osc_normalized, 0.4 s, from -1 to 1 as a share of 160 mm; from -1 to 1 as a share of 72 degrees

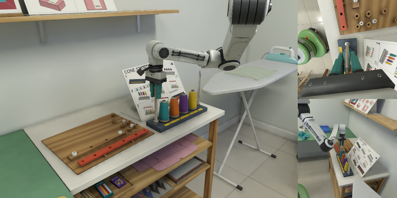R 710 -95 982, 0 0 -100, 97 -26 0, 24. Base. Camera 218 853 1396, 45 -81 -38, -88 -48 -2

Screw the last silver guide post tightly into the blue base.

[-0.002, 0.004, -0.002, 0.000, 0.000, 0.154, 0.50, 0.000, 0.000, 0.000]
